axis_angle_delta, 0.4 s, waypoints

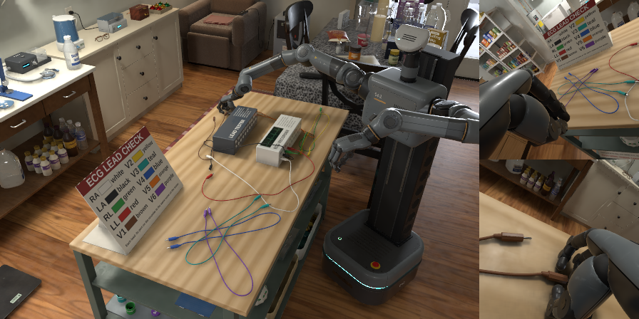R 386 -804 -1, 7 5 -100, 24 -97 -3, 11, tips 17 27 108, 26 65 109, 6 44 75, -13 40 67. L 614 143 295, 16 -11 -98, -84 51 -20, 0, tips 15 -42 122, 24 -52 125, 6 -52 125, -13 -52 121. Base. Camera 1586 873 1129, -50 -65 -57, -79 61 0

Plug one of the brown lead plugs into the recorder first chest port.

right position: 0.0 0.1 0.0; rotation: 0.29 -0.96 -0.01 0.3; gripper: 0.5; thumb: 0.0 0.4 0.0; index: 0.0 -0.5 0.0; middle: 0.0 0.0 -0.1; ring: 0.0 0.0 0.0
left position: 0.0 0.0 0.0; thumb: 0.1 -0.1 0.0; index: 0.0 0.1 0.0; middle: 0.0 0.1 -0.1; ring: 0.0 0.0 0.0
base: 0.0 0.0 0.0
